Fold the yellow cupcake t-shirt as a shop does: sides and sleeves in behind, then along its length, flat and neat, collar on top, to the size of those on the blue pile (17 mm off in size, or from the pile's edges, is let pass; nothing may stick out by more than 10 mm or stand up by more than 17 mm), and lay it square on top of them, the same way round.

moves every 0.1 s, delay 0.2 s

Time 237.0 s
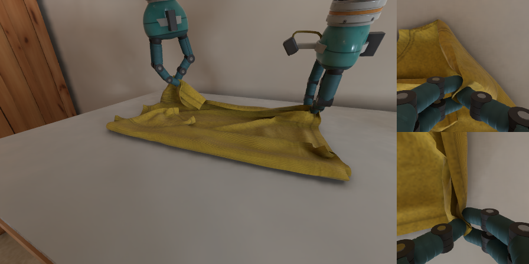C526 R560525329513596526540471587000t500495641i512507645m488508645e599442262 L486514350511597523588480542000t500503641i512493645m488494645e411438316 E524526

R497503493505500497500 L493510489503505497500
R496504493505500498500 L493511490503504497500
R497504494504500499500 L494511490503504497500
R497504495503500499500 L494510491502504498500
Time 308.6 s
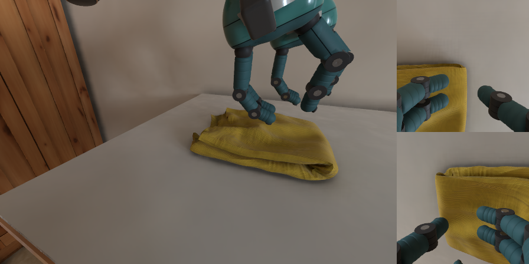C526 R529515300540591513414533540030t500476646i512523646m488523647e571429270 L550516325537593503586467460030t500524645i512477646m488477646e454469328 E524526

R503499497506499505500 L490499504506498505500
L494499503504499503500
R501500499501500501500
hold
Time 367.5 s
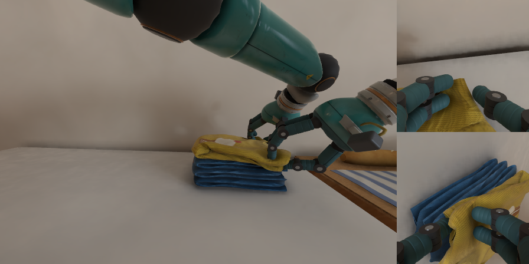C509 R541525326441564549430429508019t500481644i512517646m488518646e630463253 L549524373488567573595529489022t500519645i512482646m488478647e495473290 E506509

Lt500491497i500507498
Rt500501500i500499500m500499500 Lt500495498i500505499m500509498
Rt500504499i500496499m500496499 Lt500496499i500504499m500509498
Rt500507498i500494498m500494498 L500501500t500496499i500504499
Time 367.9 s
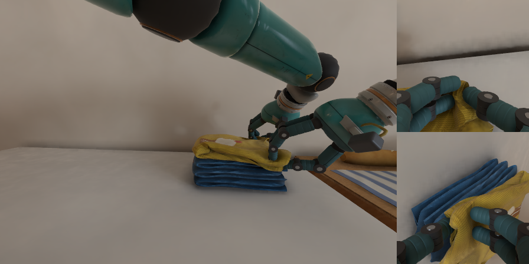C509 R541525326441564549430429508016t500483644i512516646m488517646e630463252 L549524373488567573595529489004t500508641i512490643m488485645e495473290 E506509

R500501501t500507498i500494498m500494498 Lt500496499i500504499m500509498
Ri500495499m500495499 L500501500t500496500i500504500
R501501500t500505499i500495499m500495499 Lm500508498
Lt500497500m500507498
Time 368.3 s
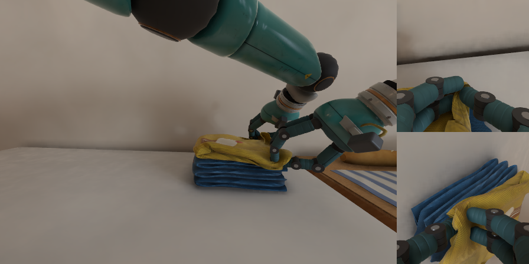C509 R541525327441564549430429508007t500488643i512511645m488513645e630463253 L548524373488567573595529489000t500505640i512493643m488488645e494472290 E506509

Rt500506498i500495498m500495498 Lt500499500i500503500m500506499
Rt500506498i500494499m500494499 Lm500505499
Ri500494498m500494498 Lt500495498i500506498m500509497
R500501500t500507497m500493498 L500502501t500494497i500507497m500510496
Rt500508497i500493498 Lt500493497
Rm500492498 Li500507497
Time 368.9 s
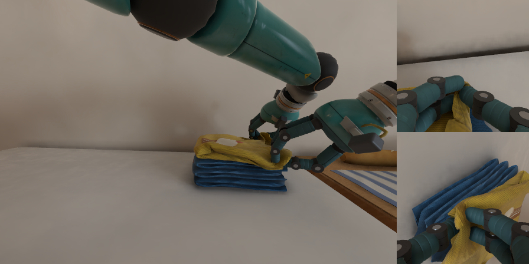C509 R541526326441564549430429508005t500489644i512510645m488512646e630463252 L548524373487567573595529489000t500505642i512493645m488489645e494472291 E506509

R501501501i500493497m500492497 Lm500509497
Rt500509496i500492497 L501502500
Rt500510496m500491497
R500501500i500492497 Lt500493497
hold
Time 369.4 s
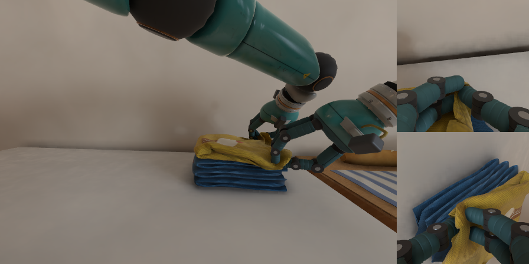C509 R541526326441564549430429508004t500489644i512510646m488511646e630464252 L548524373488567573595529489000t500504642i512493645m488490645e493472291 E506509

Rt500511495i500491496m500490496 L501502500i500508497
Ri500490496 Lm500510497
hold
hold
hold
Lt500492496m500510496
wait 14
R500500501500500499500 L501502500
R500497501500500498500 L501499500
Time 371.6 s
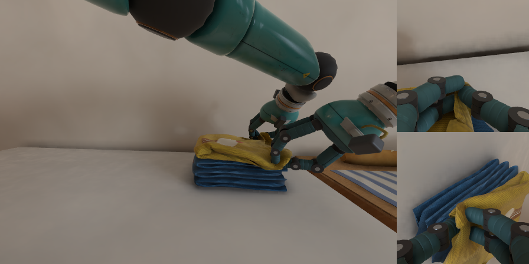C509 R541526326441564549430429508004t500490644i512510646m488511646e630464252 L548524373488567573595529490000t500504642i512493645m488491646e493472291 E506509

R499494501499500497500 L500496501499500499500
R499492500499500496500 L499493501499500498500
R498490500499500495500 L498490500499500498500
R498488500499500494500 L498488500499500498500
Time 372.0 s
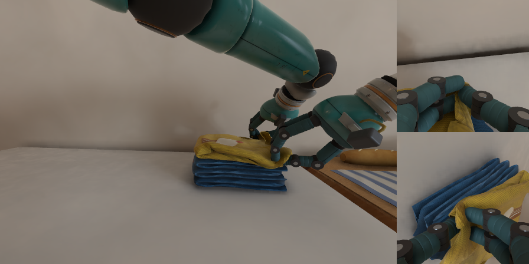C509 R541524327443566549428431508004t500490644i512509646m488511646e630463253 L548523373488568572595528489000t500504642i512493645m488492645e493471291 E506509

R498488501499500494500m500490496 L499488500499500498500
R498488501500500494500t500512495 L499488500499499497500
R498488500500500494500 L498489500498499497500
R498488500499500494500 L498489501498500498500
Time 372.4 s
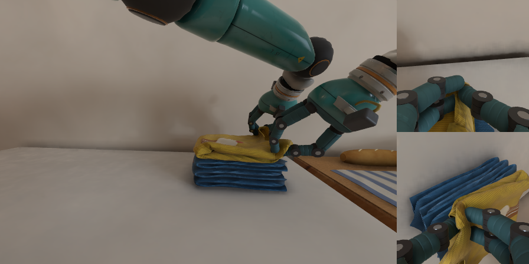C509 R540519327449571548422438509004t500490644i512509646m488511646e629460254 L547518373490570571596525489000t500504642i512493645m488492645e490467294 E506509

R498489500499500495500 L499490500
R499491500499500495500i500490496 L499491500499500499500
R499493500499500496500 L499493500499500498500
R499496501 L499496500
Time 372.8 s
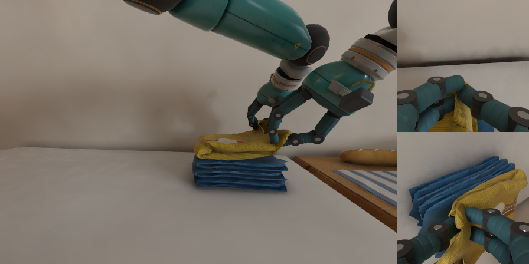C509 R540514327455576548417445510003t500490644i512509646m488511646e627457257 L547513373492571570597522489000t500504642i512493645m488492645e488463295 E506509

Rm500489496
R501500500
hold
hold
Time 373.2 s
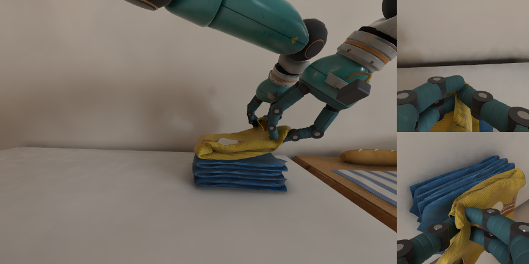C509 R539513327457577547416447510003t500490644i512509646m488511646e626456258 L547511373493572569597520489000t500504642i512493645m488492645e486462296 E506509

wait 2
R497492500500499498500e496492503 L497492501
R493483500499499495500 L493484501500500499500
R490476501498499494500 L489477501500499497500
R488475501497499493500 L487477500500500497500
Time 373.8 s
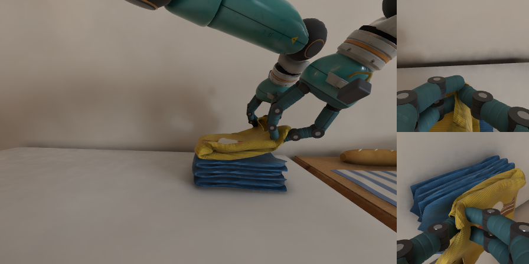C509 R539512327458578547415448510003t500489644i512509646m488510646e626455258 L546511373493572569597520489000t500504642i512493645m488492645e485461296 E506509

R486472501497498492500 L485474500500500497500
R484472501497498492500 L483473500499500497500
R481472501497499492500t500513494 L481473500499500496500
R479473500497499491500 L479474500499500495500
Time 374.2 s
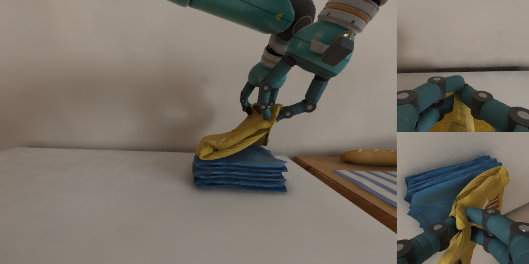C509 R534501327466583543410458510003t500489644i512509646m488510646e620449264 L541500373496572569598516489000t500504642i512493645m488492645e477453300 E506509

R477474499497499491500e471478518 L477475499499500494500
R476475499498500492500 L476477499498500494500
R477478498498500492500 L476479498498500495500
R478481498498500493500 L478481498499500496500
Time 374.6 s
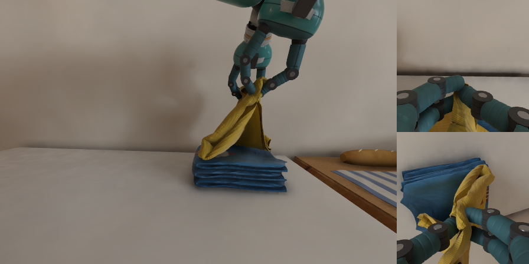C509 R526489327476589539405470510003t500489645i512509645m488510646e608441273 L532489373501573568599509489000t500504642i512493645m488492645e463445302 E506509

R480485498499500494500 L480485498499499496500
R483488498499500495500 L483488499499499497500e480492499
R490493499 L490494500e488494498
hold
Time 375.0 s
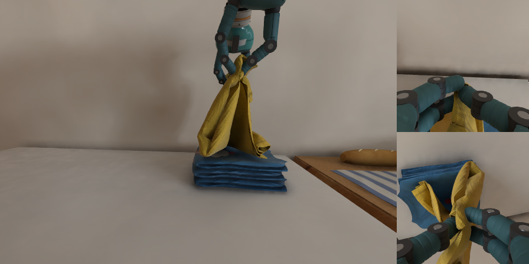C509 R516481326486592536402481511003t500489645i512509645m488510646e595434279 L522480372506574567599502489000t500504642i512493645m488492645e450440303 E506509

hold
hold
L500499499
hold
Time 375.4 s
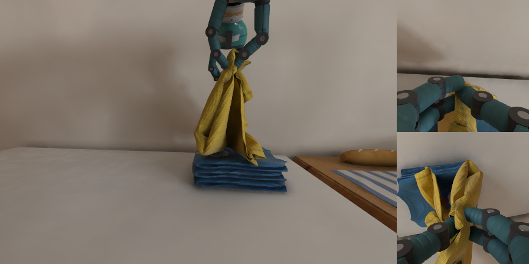C509 R514479326488593536402483511003t500489645i512508645m488510646e592432280 L519479372507574567599500489000t500504642i512493645m488492645e447439303 E506509

hold
hold
hold
hold
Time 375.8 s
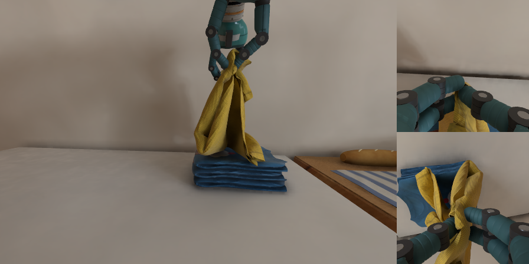C509 R514479326488593536402483511003t500489645i512508645m488510646e592432280 L520479372507574567599501490000t500504642i512493645m488492645e448439303 E506509

hold
hold
hold
hold
hold
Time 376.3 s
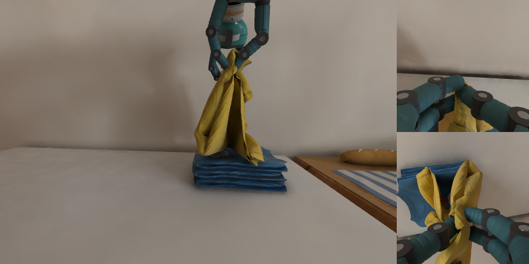C509 R514479326488593536402483511003t500489645i512508645m488510646e592432280 L519479372507574567599501490000t500504642i512493645m488492645e448439303 E506509

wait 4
R499499499 L500499499
R497495492499499499500 L497496492498501500500
R494490484498499497500 L493491484496501500500
R492488477498500496500 L491488477495500500500
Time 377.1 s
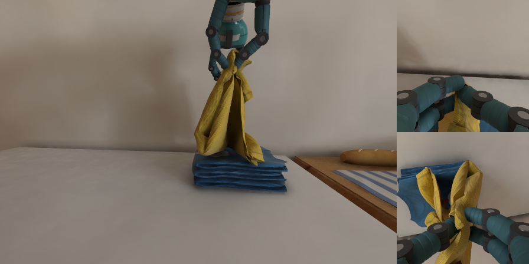C509 R514479326488593536402483511003t500489645i512508645m488510646e592432280 L520479372507574567599501489000t500504642i512493645m488492645e448439303 E506509

R492488472498500495500e489484495 L491489472494500500500
R494492469497500495500e490484494 L493492469494500500500
R495496467496500495500 L496496467493500501500
R498498467496500495500 L498498467493500501500
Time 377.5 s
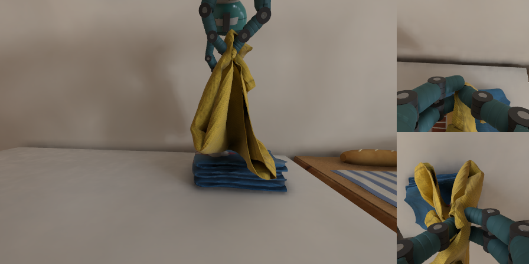C509 R511475316493594533401489511003t500489645i512508645m488510646e588427279 L516475362507579561599500489000t500504642i512493645m488492645e442435301 E506509

R500499469496500495500 L501500469493500501500
R502500473496500496500 L502500473494500501500
R503500478497500497500 L503500478496500501500
R502499487498499498500 L502499487
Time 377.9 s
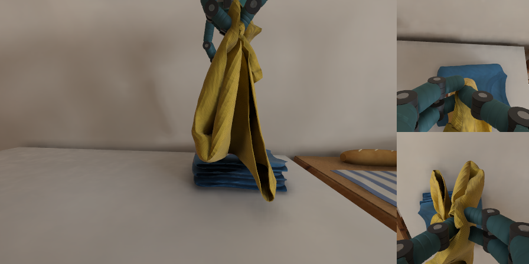C509 R510474301501596528401497511003t500489645i512508645m488510646e585422277 L515474347506585552599500488000t500504642i512493645m488492645e440431300 E506509

L501500496499500500500
L500501500
L500501501499500500500
L500500500
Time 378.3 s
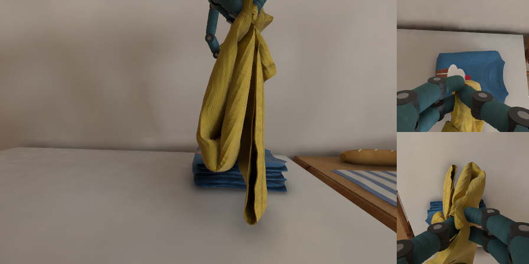C509 R511473296502597526401500510003t500489645i512508645m488510646e585421276 L516473342506586550599500488000t500504642i512493645m488492645e440430299 E506509

hold
B500501500
B500503500
B500506500
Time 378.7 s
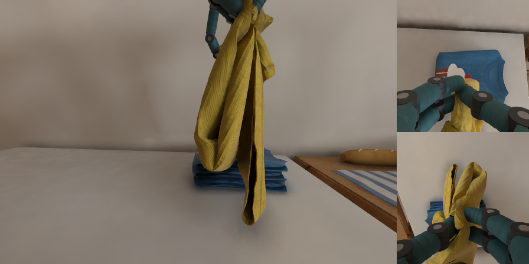C509 R511473296503597525401500510003t500489645i512508645m488510646e584421276 L516473342506587550599500488000t500504642i512493645m488492645e440431299 E506509

B500510500
B500513500
B500515500
B500518500
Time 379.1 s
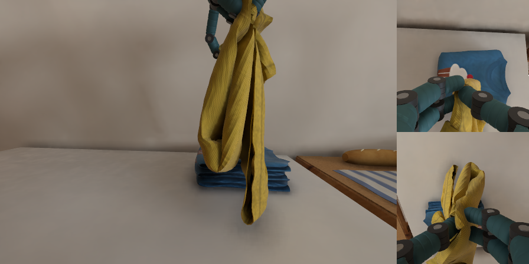C509 R511473296502597525401500510003t500489645i512508645m488510646e584422276 L516473342506587550599500488000t500504642i512493645m488492645e440431299 E506509

B500520500
B500523500
B500525499
B501527499
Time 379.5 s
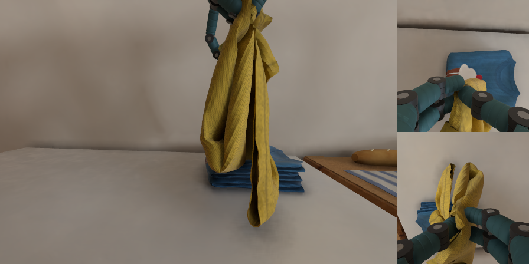C509 R511473296502597525401500510003t500489645i512508645m488510646e584422276 L516473342506587550599500488000t500504642i512493645m488492645e440431299 E506509

B501529500
B500531500
B500533500
B500534500
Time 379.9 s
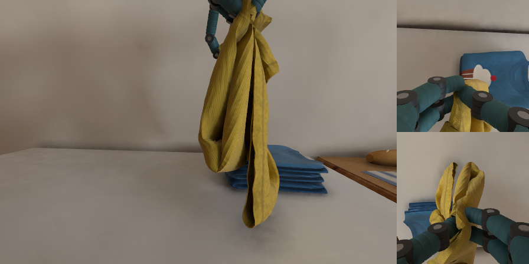C509 R511473296502597525401500510003t500489645i512508645m488510646e584422276 L516473342506587550599500488000t500504642i512493645m488492645e440431299 E506509

B500536500
B500537499
B500538499
B500538500
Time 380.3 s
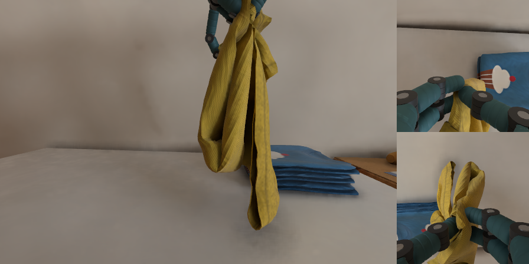C509 R511473296502597525401500510003t500489645i512508645m488510646e584422276 L516473342506587550599500488000t500504642i512493645m488492645e440431299 E506509

B501539500
B501539500
B500539500
B500539500
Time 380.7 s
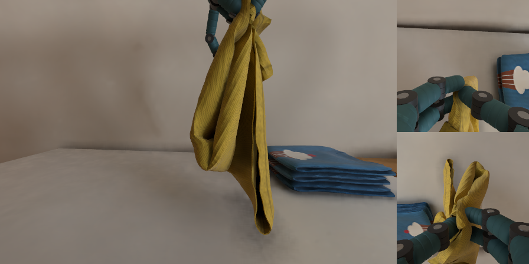C509 R511473296502597525401500510003t500489645i512508645m488510646e585422276 L516473342506587550599500488000t500504642i512493645m488492645e440431300 E506509

R500500499 B500539499
B500539499
B500538500
B500537500
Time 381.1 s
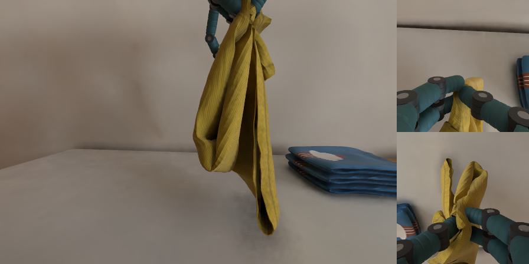C509 R511473296502597525401500510003t500489645i512508645m488510646e585422276 L516473342506587550599500488000t500504642i512493645m488492645e440431300 E506509

B501535500
B501534499
B500532499
B500531500
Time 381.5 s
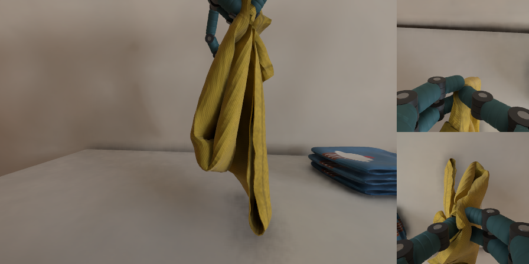C509 R511474296503597525401500510003t500489645i512508645m488510646e585422276 L516473342506587550599500488000t500504642i512493645m488492645e440431300 E506509

B500529500
B500527500
B500524500
B500522500
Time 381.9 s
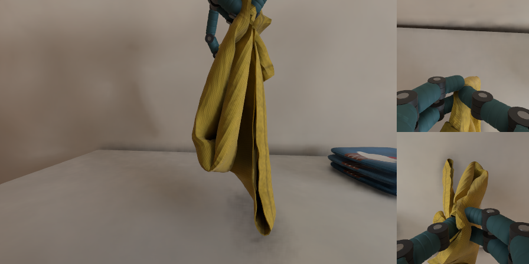C509 R511474296503597525401500510003t500489645i512508645m488510646e585422276 L516473342506587550599500488000t500504642i512493645m488492645e440431300 E506509

B500519500
B500517500
B500514500
B500512499
